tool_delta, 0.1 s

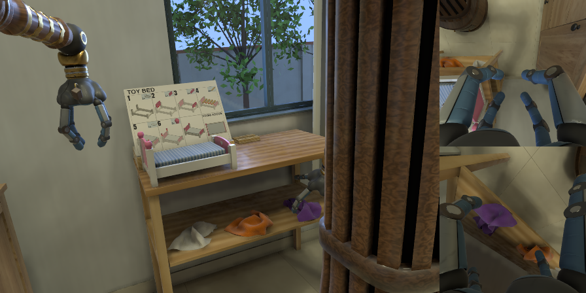R 348 585 1130, -15 91 39, -94 0 -35, 173, tips 0 -96 179, 143 0 161, 0 97 179, -147 0 157. L -396 180 849, 0 100 0, -42 0 -91, 61, tips 0 40 178, 40 0 179, 0 -41 179, -40 0 178. Base. Camera 1144, -2 26 97, 100 8 0

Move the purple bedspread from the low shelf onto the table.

R494501506500500500487t500503500i503500497m500489500r501500501 L500500500500500500499i501501501m501500499r500500500 B500500500
